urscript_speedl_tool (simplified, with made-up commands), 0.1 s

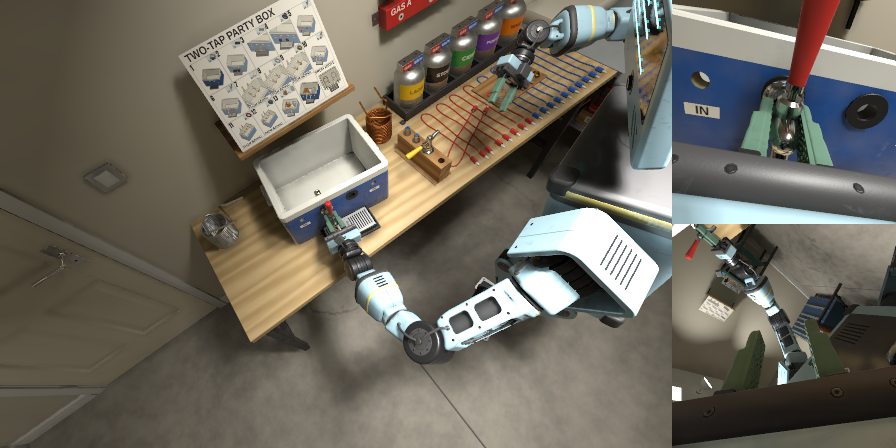R 382 738 765, -50 44 -75, 74 66 -11, 42. L -166 920 517, -42 2 91, 91 2 42, 23. Base. Camera 1079, -14 87 46, 99 16 0

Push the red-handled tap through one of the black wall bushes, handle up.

right: speedl(in_tool([0.000, 0.000, 0.000, 0.00, 0.00, 0.00]), a=5)
right: rq_move(159)
left: speedl(in_tool([0.000, -0.001, 0.012, 0.00, 0.00, 0.00]), a=5)
left: rq_move(255)
set_base([0.000, 0.000, 0.00])
